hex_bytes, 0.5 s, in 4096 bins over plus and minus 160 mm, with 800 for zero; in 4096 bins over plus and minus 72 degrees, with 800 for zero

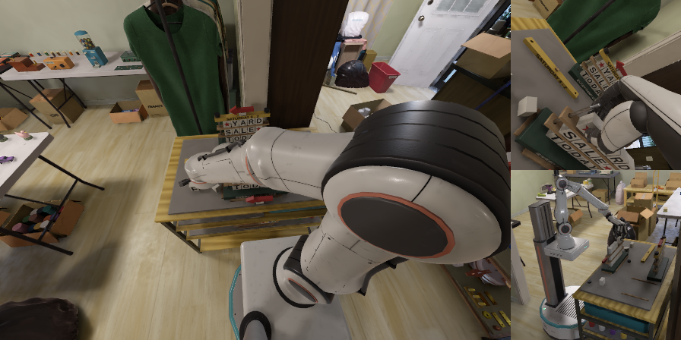R -96 596 455, 32 93 19, -15 -15 98, 22, tips 21 44 176, 34 87 177, 9 87 177, -15 61 80, -31 60 72. Base. Head -6 53. Camera 798, 0 80 60, 100 0 0

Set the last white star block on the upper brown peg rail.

81B7F2846800800800F32800800800800800800800800800800800800800800800800800800800800
